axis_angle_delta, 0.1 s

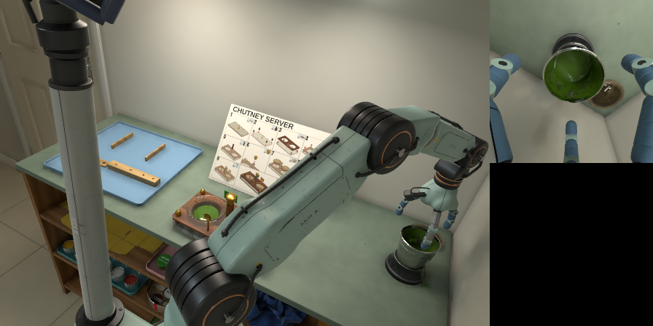R 542 -335 188, 0 0 -100, 99 14 0, 128, tips 0 -72 147, 62 37 147, -62 36 147. Base. Camera -321 -190 831, 75 35 -56, 47 -88 7

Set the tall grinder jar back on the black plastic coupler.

position: -3.0 1.7 2.6; rotation: 0.52 0.85 0.02 0.2; gripper: 12.8; thumb: 0.0 -0.1 0.0; index: 0.0 0.0 0.0; middle: 0.0 0.0 0.0
base: 0.0 0.0 0.0
